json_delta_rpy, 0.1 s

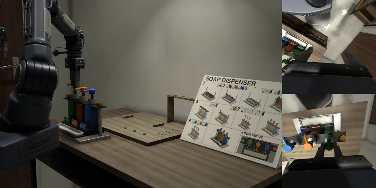R 496 -60 992, -1 -1 -100, 49 87 -1, 28. L 311 231 1123, 0 0 -100, 0 100 0, 110. Base. Camera -790 -903 1192, 92 37 -16, 37 -93 0

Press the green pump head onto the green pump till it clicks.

{"right": {"position": {"x": -0.3, "y": -0.1, "z": -1.9}, "grip": 0.17}}
